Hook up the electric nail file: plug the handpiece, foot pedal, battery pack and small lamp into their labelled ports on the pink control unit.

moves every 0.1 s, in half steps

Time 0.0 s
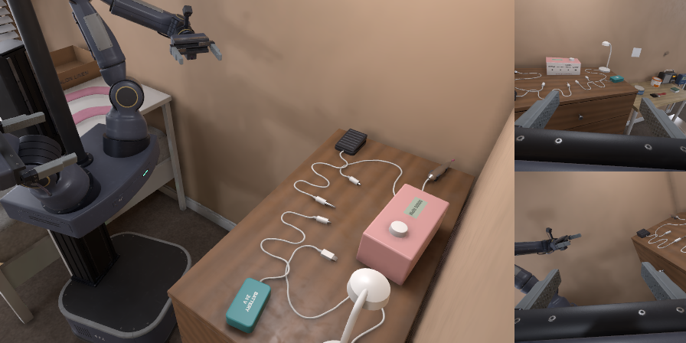C539 R405602399567507574568536436110e306589404 L459609514544511411411493455110e366567548

hold
B504500498
B514501494
R503500499 B528502488
B541502483
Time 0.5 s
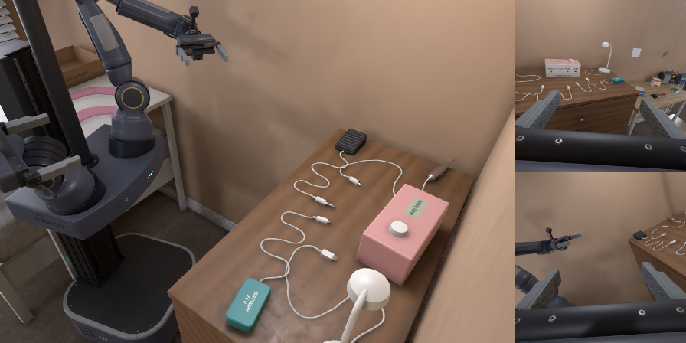C539 R409602396569507573566536434110e310589404 L467608509542511410410493457110e372567547

B551503479
L504500501 B557503476
B562503473
B561503474
B557503476
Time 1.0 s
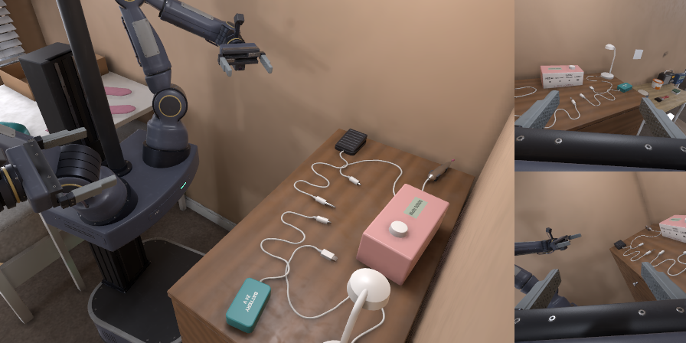C539 R432602382575507566560536428110e332589400 L499609490533511406406493466110e407567537

B551502478
B542502482
B530502487
B515501494
hold
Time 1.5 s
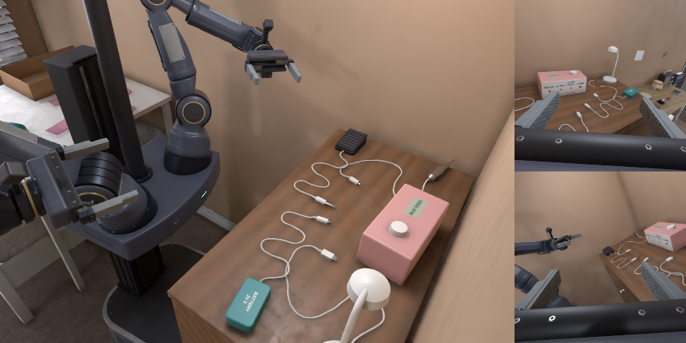C539 R442602374578507562556536426110e345589397 L515609479529511405405493471110e428567528

hold
hold
R504500501
hold
hold
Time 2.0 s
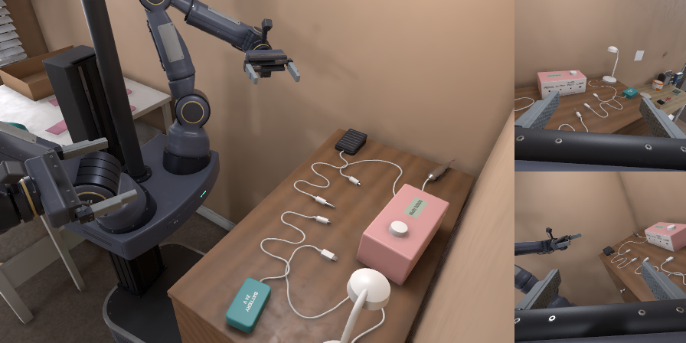C539 R442602375578507562556536426110e345589396 L515609479529511405405493470110e428567529

R503500502500500500497 L502502501500498500497
R523500508497506501500 L512508493504494501500
R551502514494512498490 L524518485507486500492
R577502521491518499500 L537530476512478500500
R595504526489522498486 L547540468516474498493
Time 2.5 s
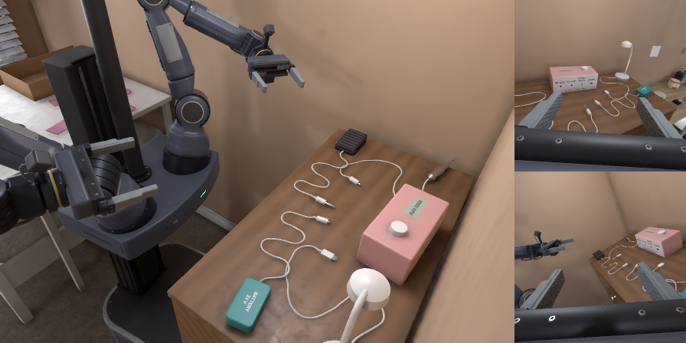C539 R454602378584509554549532419095e347587397 L520613475540517410409495459096e428567528

R602506526489524498500 L554546464517472499500
R604510527488524500493e525484487 L561550461517470499493
R605512525488524500500 L562554459517472499500
R606512524488524500493 L565560459516474501493
R606516521489522502500 L567564460514478504500
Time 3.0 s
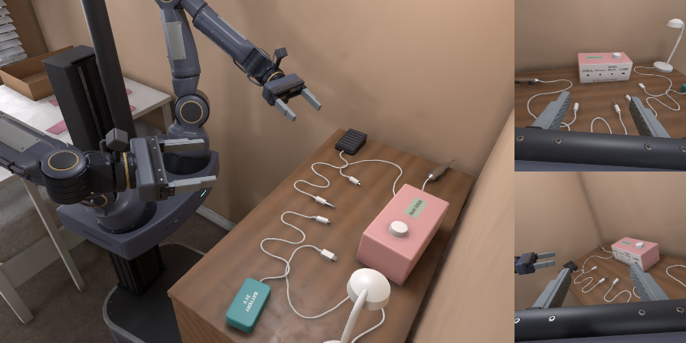C539 R482605384593514535531523408080e356581394 L537628464560529426422503438081e440566532

R604518520491522503493 L567566460513482506492
R603522517491522503500 L564566460510488507500
R602526516492522505493 L562568464508492510491
R599530512493520507500 L562568467507496514500
R599534509493520507493 L561568468508500517488
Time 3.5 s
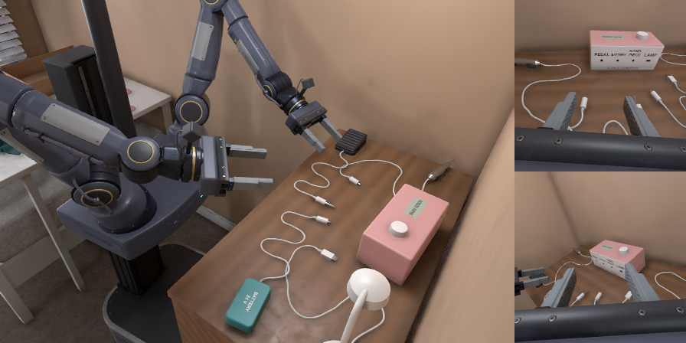C539 R510613387597521516512517402060e379571391 L554646453562542433426501432057e472570535

R598536507495520508500 L556560479511502519500
R597540506495520511491 L547548490518504524491
R593542503497520512500 L530526505522502524500
R593544503497520515488 L516508520524498522494
R589548498497520519500 L505496522521498519500
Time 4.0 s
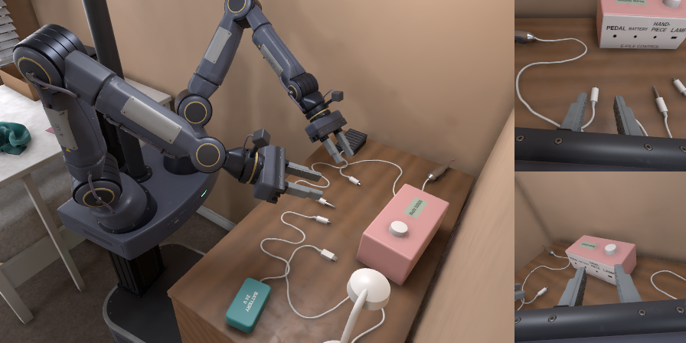C539 R536625388594534498492514401038e412565402 L563655453550565442426498433037e489579540

R581550496496520524487 L499492521521500516497
R560544496497518527500 L496492514517500511500
R539534495499516528488 L495494508512500508500
R515520491498512529500 L495494504
R494508494495508533494
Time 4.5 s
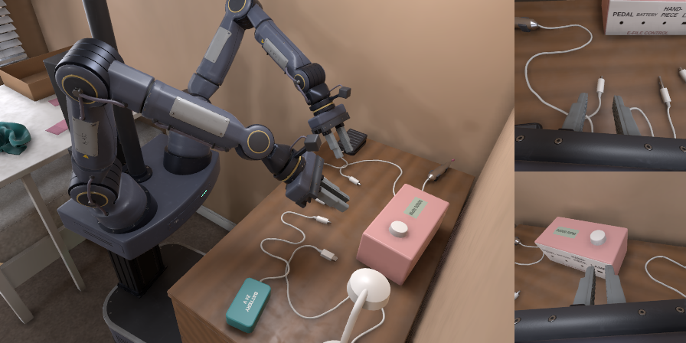C539 R548635387580557484476507403006e429569399 L563653456545574450426500433034e490580541

R478498497496506531500
R470494502498502529495
R473492501499502523500
R480494501499502516500
R487496501499500509500
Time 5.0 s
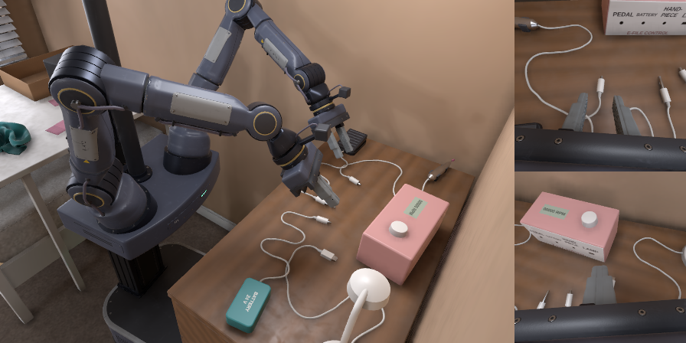C539 R542634387566573481473500404000e428571393 L563653456545574450426500433034e490580541

hold
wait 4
R496498499 L496498499
hold
hold
L497496501
